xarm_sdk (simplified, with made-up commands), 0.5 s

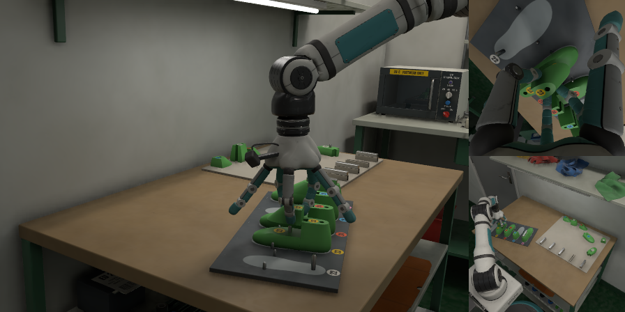R 497 529 76, -6 -2 -100, 29 -96 0, 37, tips 0 -28 146, 106 -35 135, 15 22 146, -14 21 146, -106 -35 135. Base. Camera 135 1314 385, 52 -82 -23, -84 -54 3
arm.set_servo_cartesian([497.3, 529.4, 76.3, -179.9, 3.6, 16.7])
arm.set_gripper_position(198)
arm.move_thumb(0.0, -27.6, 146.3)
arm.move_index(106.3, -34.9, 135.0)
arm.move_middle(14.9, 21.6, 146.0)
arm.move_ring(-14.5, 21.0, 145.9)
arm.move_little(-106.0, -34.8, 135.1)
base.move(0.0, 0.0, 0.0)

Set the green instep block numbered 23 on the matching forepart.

arm.set_servo_cartesian([496.1, 529.2, 56.5, -179.9, 3.6, 16.7])
arm.set_gripper_position(121)
arm.move_thumb(0.0, -19.3, 142.7)
arm.move_index(109.1, -36.0, 132.3)
arm.move_middle(11.9, 15.9, 143.2)
arm.move_ring(-11.6, 15.3, 143.1)
arm.move_little(-105.8, -34.7, 135.2)
base.move(-0.1, -0.1, 0.0)
